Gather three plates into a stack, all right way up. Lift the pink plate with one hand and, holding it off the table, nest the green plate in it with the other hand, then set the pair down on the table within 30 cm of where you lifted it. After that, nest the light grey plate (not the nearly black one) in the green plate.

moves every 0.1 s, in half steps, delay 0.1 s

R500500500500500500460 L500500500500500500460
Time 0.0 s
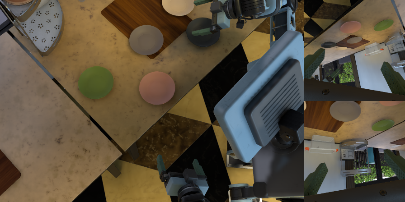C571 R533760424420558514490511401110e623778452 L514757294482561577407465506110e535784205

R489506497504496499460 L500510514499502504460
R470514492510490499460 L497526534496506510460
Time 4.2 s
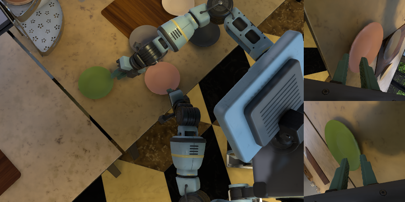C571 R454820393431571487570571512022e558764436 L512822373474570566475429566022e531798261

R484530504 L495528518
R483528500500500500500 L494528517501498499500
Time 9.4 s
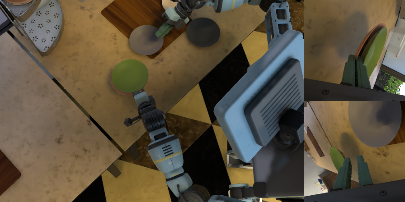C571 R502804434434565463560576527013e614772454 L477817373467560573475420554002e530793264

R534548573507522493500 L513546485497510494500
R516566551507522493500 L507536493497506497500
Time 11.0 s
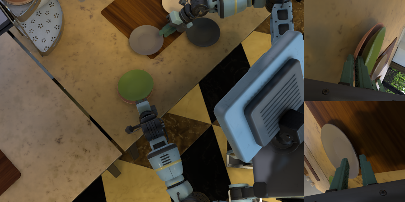C571 R505825445432571481568571519022e618773453 L481826366475563573476423559012e530799258

R486506494 L512466463
R486502497 L509472472
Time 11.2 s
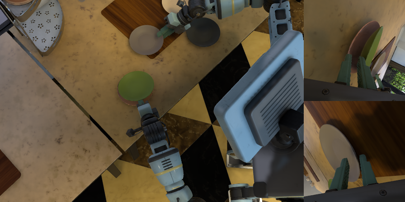C571 R503827445432571481568571519022e616773454 L483822362475563573476423558013e529798253

L506484486
L501496496
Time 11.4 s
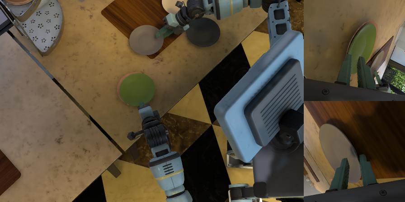C571 R501827444432571481568571519022e614772454 L484819359475563573475423558013e529798249

hold
hold
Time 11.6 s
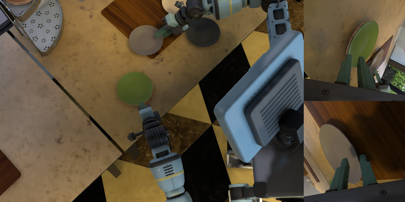C571 R501827444432571481568571519022e614772454 L484818358475563573475423558013e529797249

R500500500501500499478 L500500500500500500532
hold
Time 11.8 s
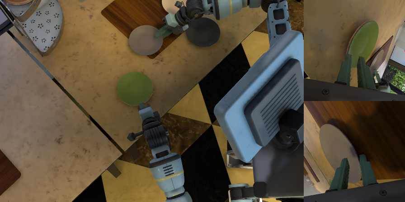C571 R501827444432571481568571519022e614772454 L484818358475563573475423558014e529797248

R499500499500500500500
hold
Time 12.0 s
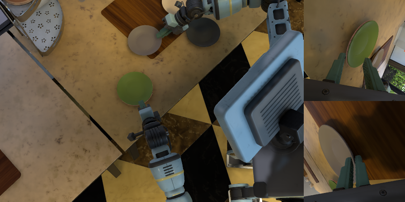C571 R501827444432571481568570519004e614772454 L484818358475563573475423558043e529797249

R500498500 L500498500
R501476501499498499500 L503484494
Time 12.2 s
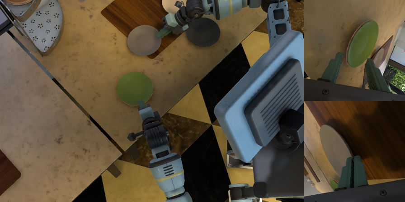C571 R501827444431570481568571519003e614772454 L484818358475563573475423558045e529797249

R500454494500494500500 L504464487
R491450459499488504500 L506444480
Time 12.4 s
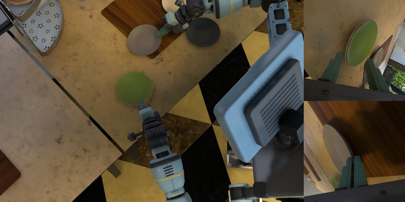C571 R501823444432570480568571519002e614773454 L484816357475563573475423559045e528797248

R481458421497484508500 L509436478
R476476401496482510500 L506446480
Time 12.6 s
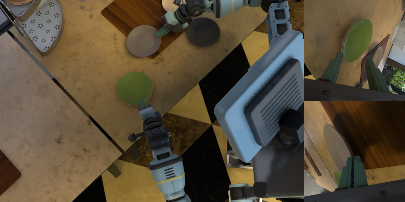C571 R499818438431569476565573522002e614772454 L485809355475563573476423558045e528794246

R475490394496482510500 L506462486
R475498391494482508500 L503480492
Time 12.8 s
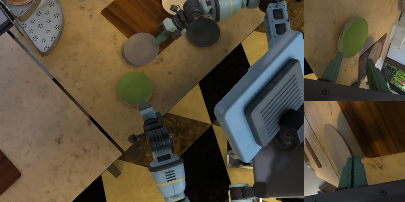C571 R496816427431566470561575525002e612772454 L486803353475563573475423558045e527791244

R476500392494482508500
R475502394496484510500
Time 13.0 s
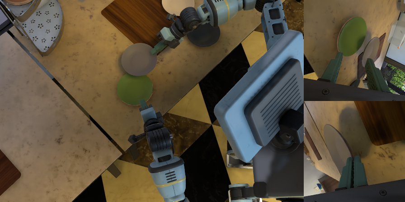C571 R494816415431563465557578528002e607771454 L486802352475563573475423558045e526790243

R478504399497486508500
R483504416497488506500e453498492
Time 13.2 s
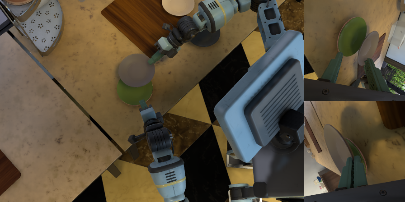C571 R491816403431560460552580530002e601770454 L486802352475563573475423558045e526790243

R487502440496490504500e463504491
R493502470
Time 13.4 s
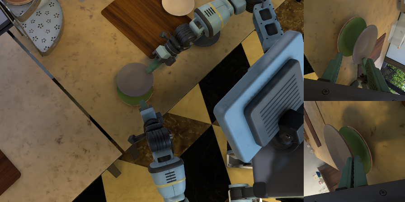C571 R489817395432559456549581532002e595770453 L486802352475563573475423558045e526790243

hold
R500500500
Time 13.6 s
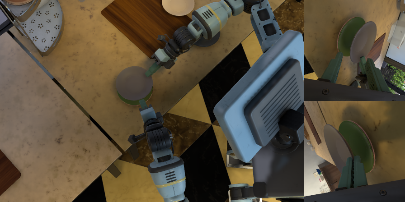C571 R488817392432558455548582531002e593770452 L486802352475563573475423558045e526790243

hold
R500502500503500500500
R501514499506500494500
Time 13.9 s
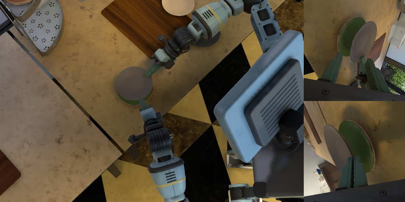C571 R488817392432558455548582531002e593770452 L486802352475563573475423558045e526790243

R501526496509500489500
R499526496509500489500
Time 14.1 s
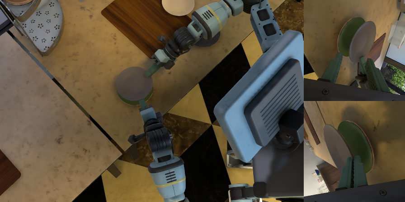C571 R488818392433560456550580533002e592770452 L486802352475563573475423558045e526790243

R500520497507500490500
R501510499
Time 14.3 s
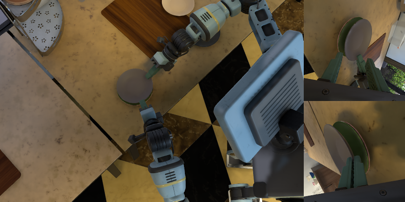C571 R488821392436564458553577536002e589770452 L486802352475563573475423558045e526790243

hold
hold
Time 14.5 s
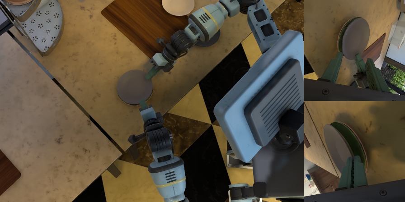C571 R488822391437566459555575537002e588770451 L486802352475563573475423558045e526790243

R508498506500500500511
R520496512
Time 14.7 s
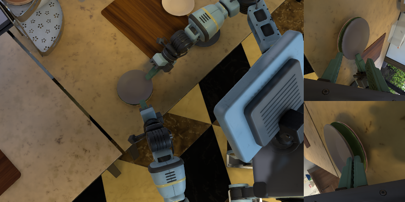C571 R488822391437566459555575537002e588770451 L486802352475563573475423558045e526790243

R534484520
R539472526
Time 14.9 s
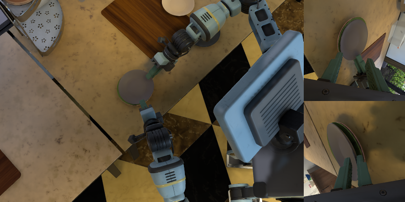C571 R490822393437567459555575537013e591770452 L486802352475563573475423558045e526790243

R538462525
R529462519
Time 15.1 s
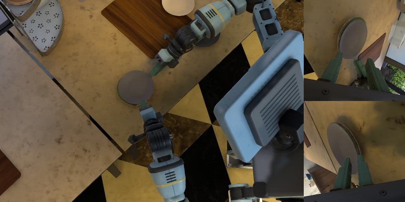C571 R495819396437566459555575537013e597770453 L486802352475563573475423558045e526790243

R515476510
hold
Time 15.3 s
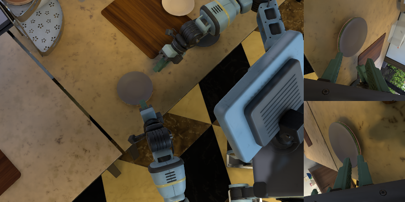C571 R498814398437566459555575537013e602770454 L486802352475563573475423558045e526790243

R500500500
hold
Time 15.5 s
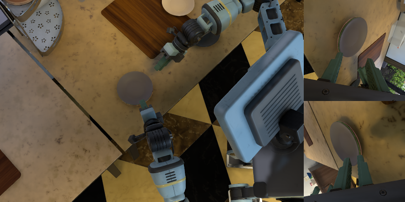C571 R499813398437566459555575537013e603770454 L486802352475563573475423558045e526790243

R501498501500500500540
R506482503500500500540
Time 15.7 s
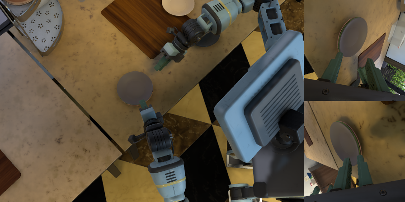C571 R499813398437566459555575537013e603770454 L486802352475563573475423558045e526790243

R511464509500500500540
R517448512 L500498500
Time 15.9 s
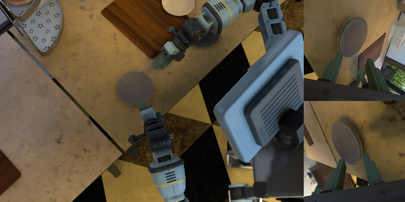C571 R500811399437566459555575537041e604770454 L486802352475563573475423558045e526790243

R521438513
R517444512
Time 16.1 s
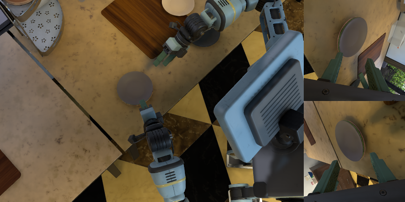C571 R502804400437566459555575537060e606770454 L486802352475563573475423558045e526790243

R511460509
R506480503
